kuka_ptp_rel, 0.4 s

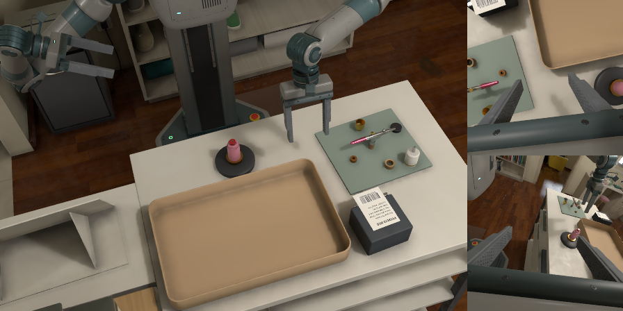R joints 7 54 37 132 -49 92 -41, 347 -301 1155, 13 89 -44, 97 -4 22, 128. L joints 102 38 -99 103 -93 79 63, 663 185 1021, 23 -1 -97, -4 -100 0, 90. Torso joints 709. Base. Camera 1557 -156 2189, -60 9 -80, 24 97 -8

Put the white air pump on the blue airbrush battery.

L: PTP_REL {A1 -0.87, A2 3.79, A3 -0.85, A4 -10.85, A5 3.65, A6 2.19, A7 -6.19}
